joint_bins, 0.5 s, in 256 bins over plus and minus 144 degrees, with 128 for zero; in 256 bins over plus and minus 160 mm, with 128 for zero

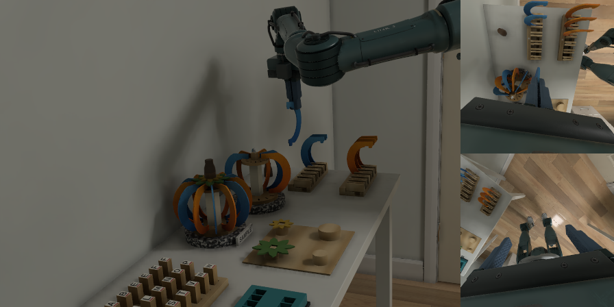R joints 113 29 -81 111 -64 100 -94, 345 -72 406, 0 0 -100, 0 -100 0, 110. L joints 64 63 -54 92 83 -98 -39, 478 375 241, 4 -10 -99, -90 -44 1, 2. Torso joints 465. Base. Camera -688 1134 518, 87 -42 -27, -46 -89 -8

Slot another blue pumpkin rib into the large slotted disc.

128 128 128 128 128 128 128 255 129 133 126 130 130 126 93 0 128 128 128 128
